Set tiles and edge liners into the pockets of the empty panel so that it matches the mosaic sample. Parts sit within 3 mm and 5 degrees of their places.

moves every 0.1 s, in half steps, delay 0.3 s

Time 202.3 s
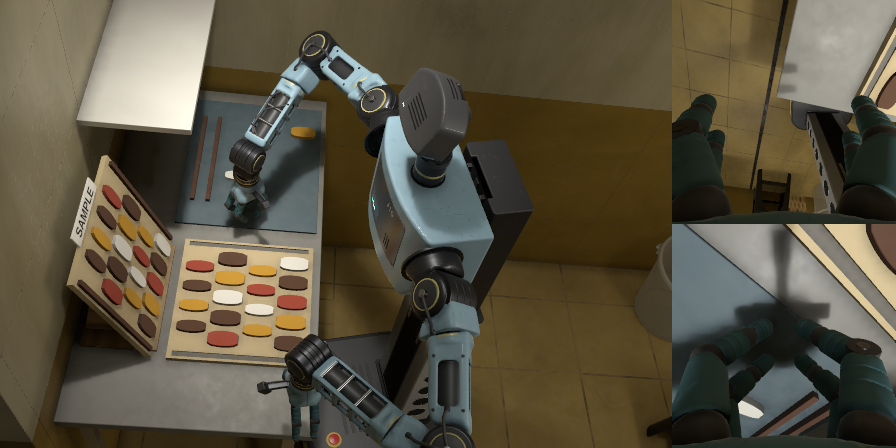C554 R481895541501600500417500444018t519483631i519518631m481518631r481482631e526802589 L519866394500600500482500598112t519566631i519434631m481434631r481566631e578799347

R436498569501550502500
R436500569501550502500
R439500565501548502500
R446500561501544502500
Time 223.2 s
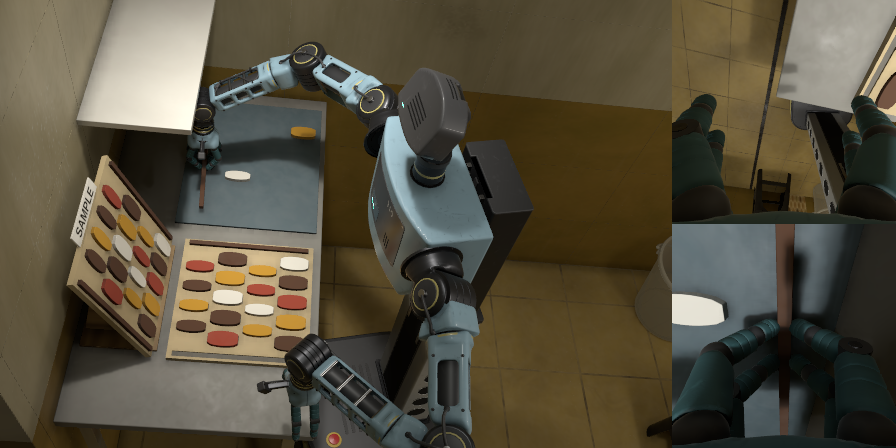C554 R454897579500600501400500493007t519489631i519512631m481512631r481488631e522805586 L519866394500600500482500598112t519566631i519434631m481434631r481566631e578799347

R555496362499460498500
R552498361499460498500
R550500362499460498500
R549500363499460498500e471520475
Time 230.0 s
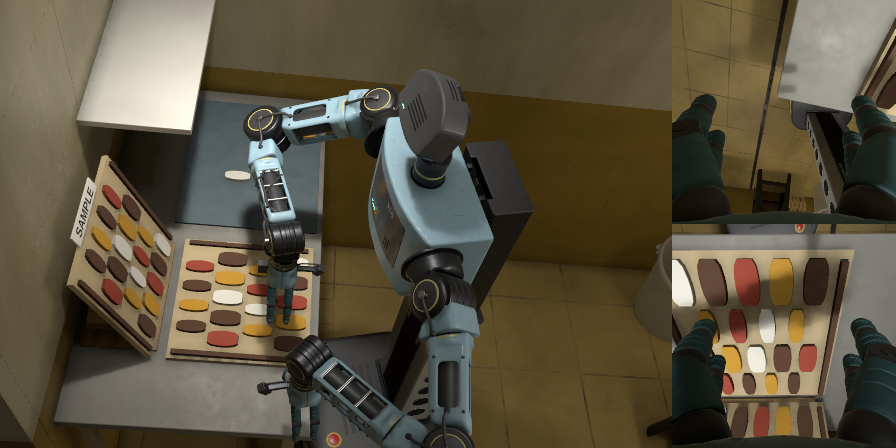C554 R510866464499600499497499400112t519434631i519566631m481566631r481434631e496815540 L519866394500600500482500598112t519566631i519434631m481434631r481566631e578799346

R537462538
R522478524
hold
hold
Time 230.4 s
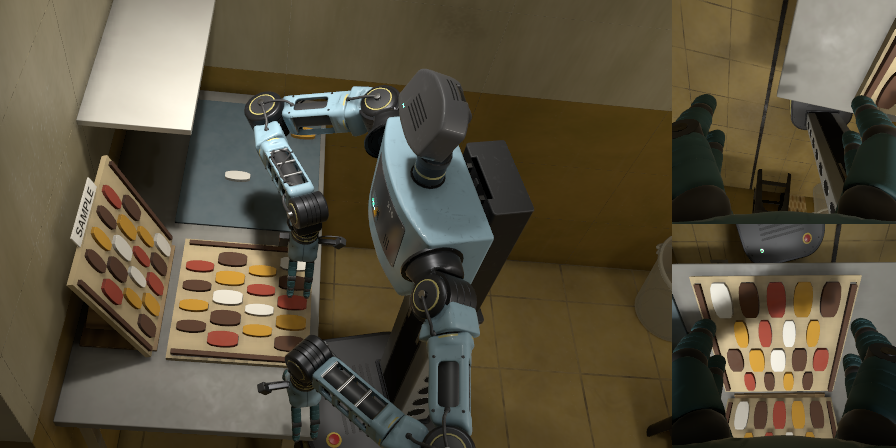C554 R519856474499600499497499400112t519434631i519566631m481566631r481434631e496812546 L520866394500600500482500598112t519566631i519434631m481434631r481566631e578800346

hold
hold
R496508493t500512500i500488500m500488500r500512500
R486518485
R469536467t500510500i500489500m500489500r500511500
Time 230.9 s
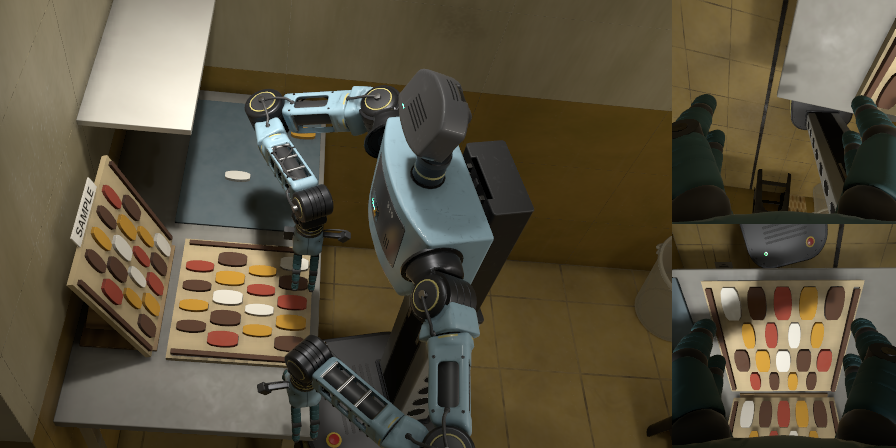C554 R520855475500600500497500400112t519434631i519566631m481566631r481434631e496812546 L519866394500600500482500598112t519566631i519434631m481434631r481566631e578800346

R452552452t500510499i500490499m500490499r500511499
R437568435t500510500i500489500m500489500r500511500
R430578426t500511500i500489500m500489500r500512500
R425582422t500511500i500488500m500489500r500512500
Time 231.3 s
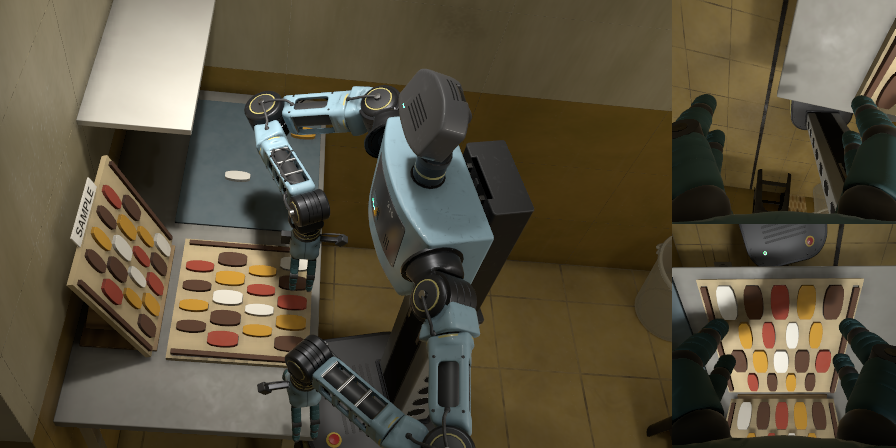C554 R517859472500600501497501400091t519446632i519553631m481554632r481446631e496813543 L520866394500600500482500598112t519566631i519434631m481434631r481566631e578800346

R422584421t500511500i500489500m500489500r500512500
R422584421t500511500i500489500m500489500r500512500
R422586421t500512500i500488500m500488500r500512500
R422586421t500512500i500488500m500488500r500512500
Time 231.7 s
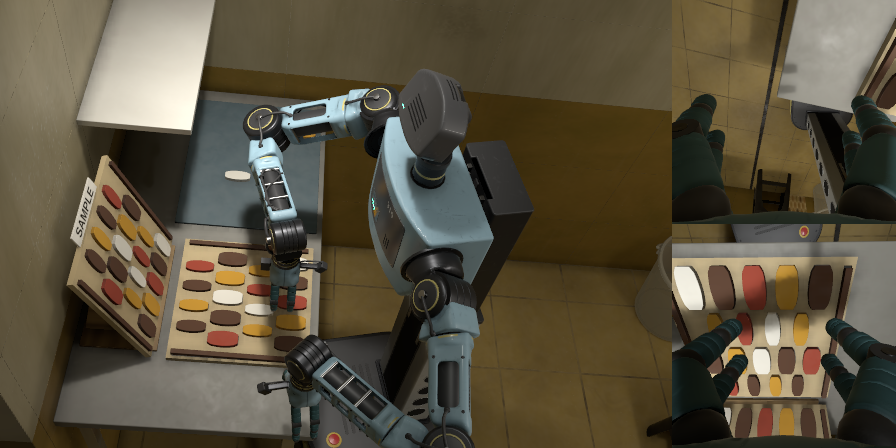C554 R506871460501600502497502400064t519460631i519540631m481541631r481460631e496817533 L519866394500600500482500598112t519566631i519434631m481434631r481566631e578800346

R427586425t500513500i500487500m500488500r500512500
R437578438t500506500i500489500m500488500r500511500
R452566452t500506500i500494500m500494500r500506500
R471546471t500503499i500498499m500498499r500502499
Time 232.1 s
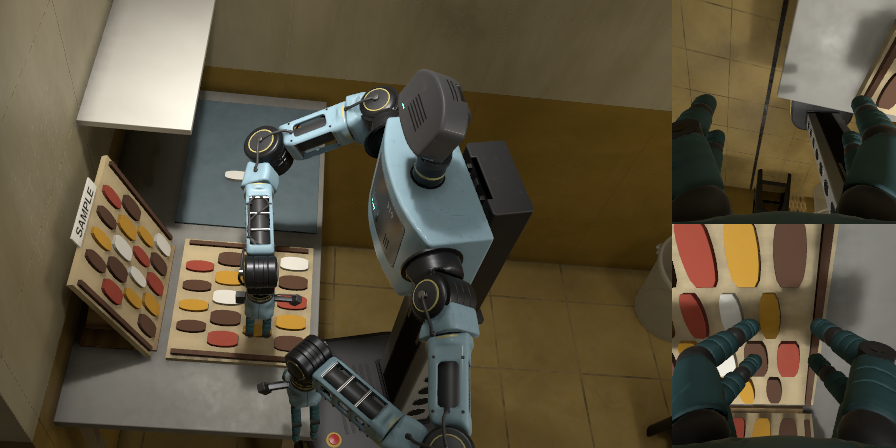C554 R493885446501600502497502400036t519475632i519527632m481528632r481474631e499820519 L519866394500600500482500598112t519566631i519434631m481434631r481566631e578800346

R485528486t500507498i500493498m500493498r500506498
R495514496t500501500i500498500m500498500r500501500
hold
hold
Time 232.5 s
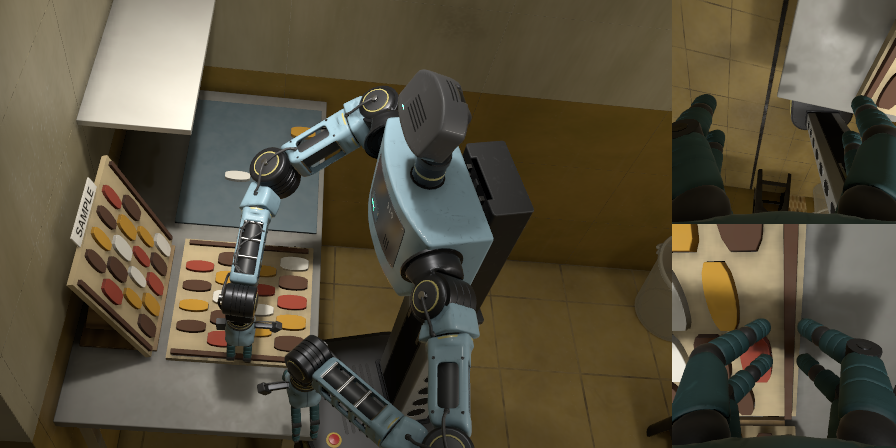C554 R485895438501600501497501400020t519482631i519519631m481520631r481481631e502822510 L519867394500600500482500598112t519566631i519434631m481434631r481566631e578800347

R501500502
hold
hold
R507512500499502503500
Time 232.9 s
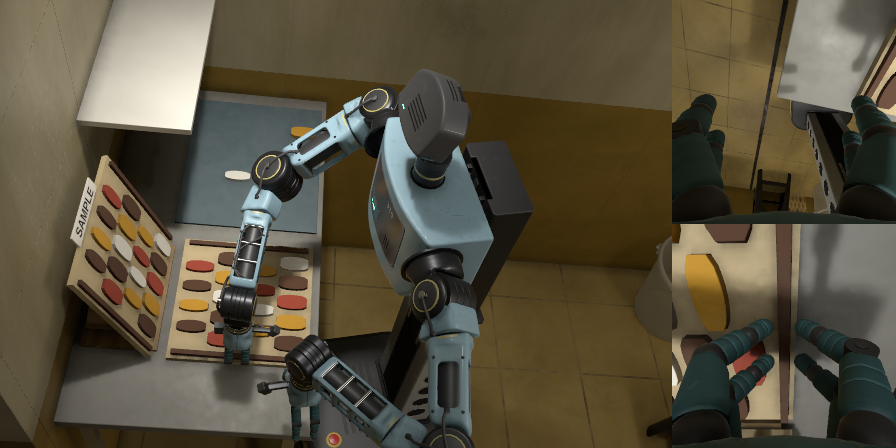C554 R485897438500600500497500400018t519483631i519517631m481518631r481483631e502822510 L519867394500600500482500598112t519566631i519434631m481434631r481566631e578800347

R512524500
R512530500499502503500
R508526502
hold
hold
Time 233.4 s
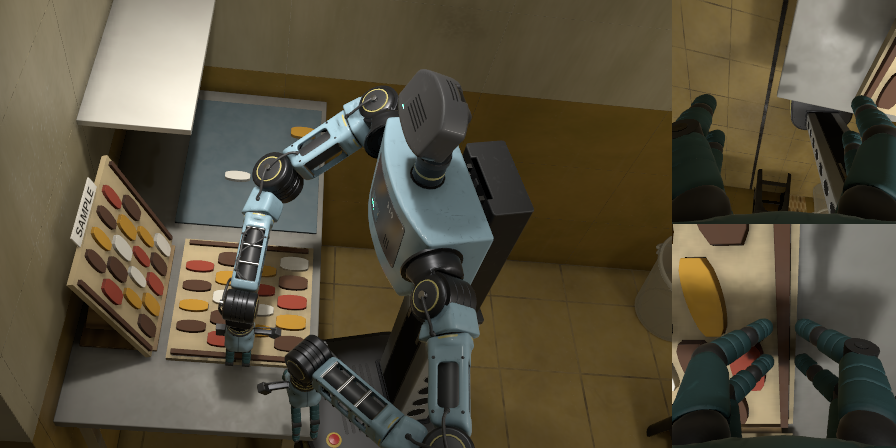C554 R486900437499600500496500400018t519483631i519517631m481518631r481483631e503824509 L519866394500600500482500598112t519566631i519434631m481434631r481566631e578800346

R501502502
R501500502t500506500i500495500m500494500r500505500
hold
Rt500506500i500494500m500494500r500505500
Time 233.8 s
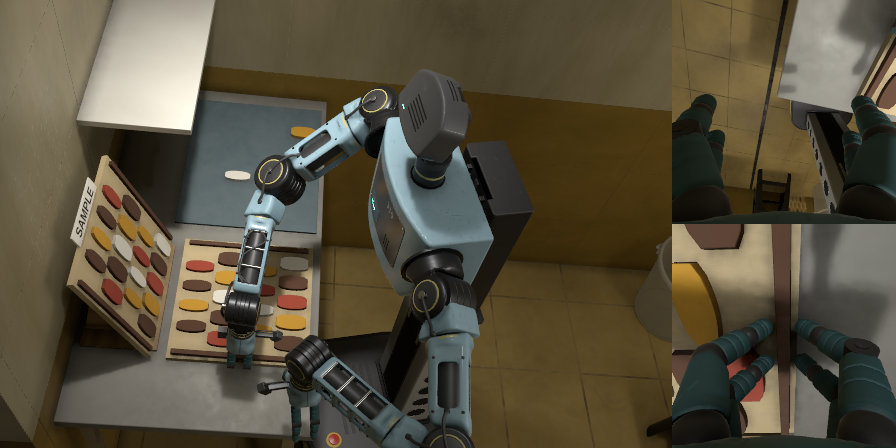C554 R486902438499600500496500400018t519483631i519517631m481518631r481483631e504825509 L519866394500600500482500598112t519566631i519434631m481434631r481566631e578800347

Rt500500499i500494500m500494500r500505500
Ri500499499m500499499r500505500
Rt500504499i500496498m500496498r500503499
Rt500509497i500492496m500491496r500508496
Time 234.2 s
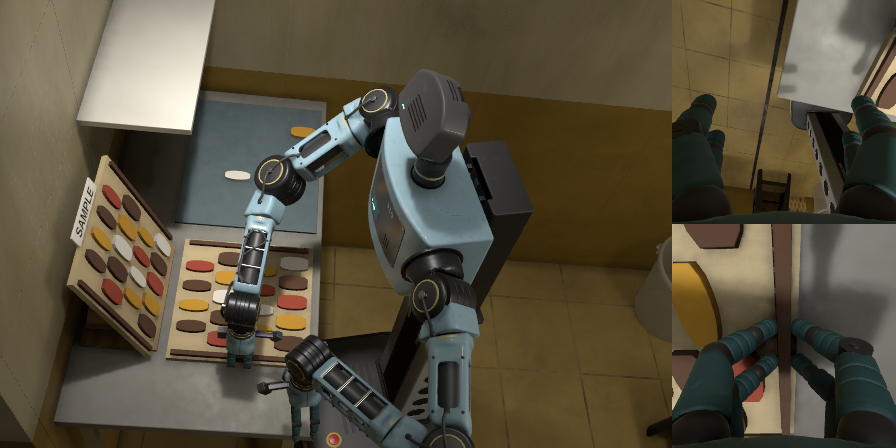C554 R486902438499600500496500400009t519487631i519512632m481513632r481487632e504825509 L519866394500600500482500598112t519566631i519434631m481434631r481566631e578800347

Rt500509497i500489495m500488495r500510495
hold
R504498502i500489496
R505498501
R505498501499500498500
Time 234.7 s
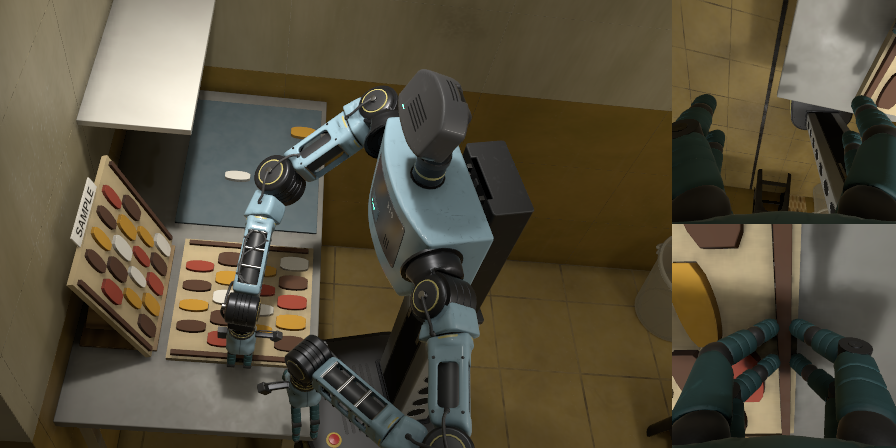C554 R486902438499600500496500400007t519489631i519512631m481512631r481489631e504825509 L519866394500600500482500598112t519566631i519434631m481434631r481566631e578800347

R505498501
R504500502
Rt500505498i500492497m500492497r500507497
Rt500502499i500497499m500497499r500502499
Rt500499500i500501500m500501500r500499500
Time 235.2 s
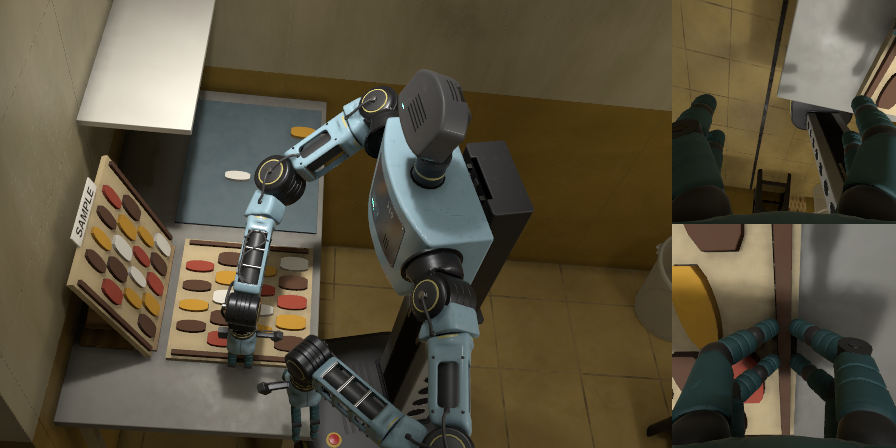C554 R487902438500600500496500400007t519489631i519512631m481512631r481489631e504825509 L519866394500600500482500598112t519566631i519434631m481434631r481566631e578800346

Rt500497500i500503500m500503500r500497500
Rt500496500i500504500m500504500r500497500
hold
Rr500498500
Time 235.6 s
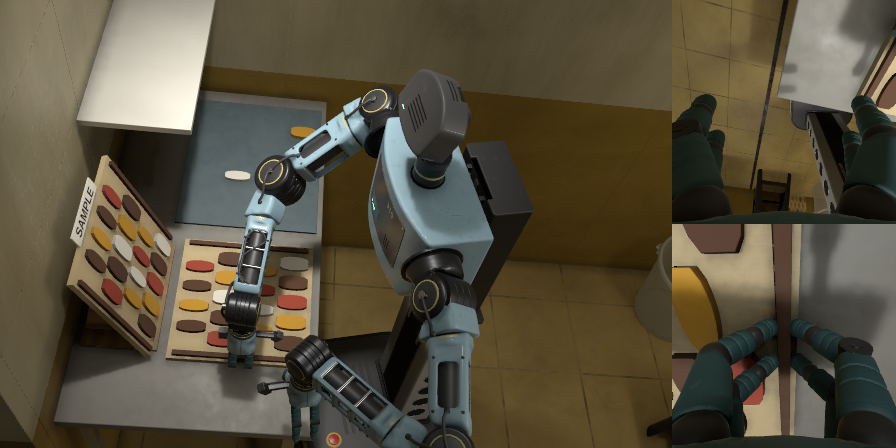C554 R487902438500600500496500400011t519487631i519514631m481514631r481487631e504825509 L519867394500600500482500598112t519566631i519434631m481434631r481566631e578800346

hold
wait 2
R501488502
R504474502t500494500i500506500m500505500r500494500e489486502
R506458506t500482500i500517500m500517500r500482500
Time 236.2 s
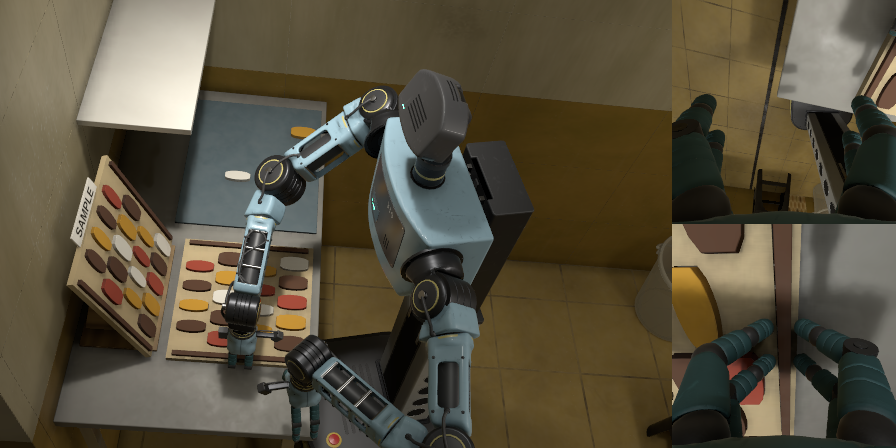C554 R487902438500600500496500400017t519484631i519517631m481517631r481484631e504825509 L519867394500600500482500598112t519566631i519434631m481434631r481566631e578800346

R511446514t500472500i500528500m500528500r500471500
R524436528t500466500i500535500m500536500r500464500
R536428541t500469500i500535499m500535499r500465500
R551424558r500476499
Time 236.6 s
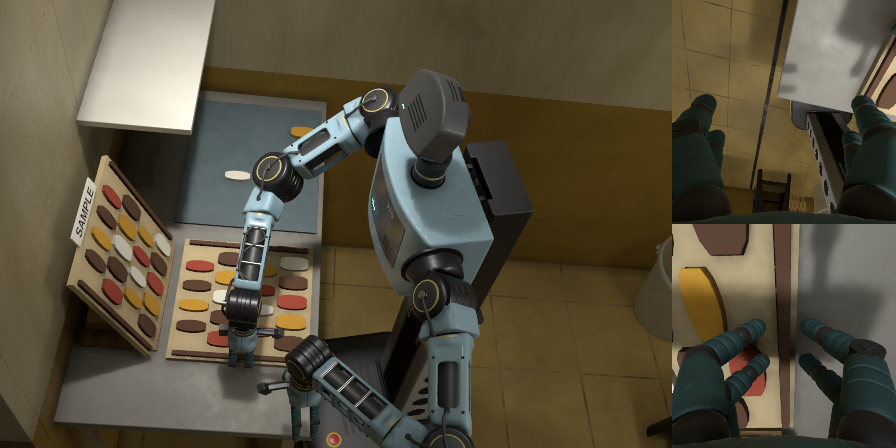C554 R488897438499600500496500400048t519467632i519531632m481531632r481469632e502823511 L519867394500600500482500598112t519566631i519434631m481434631r481566631e578799347

R561420571t500489499
R567420576
R571420579e484478575
R571422579
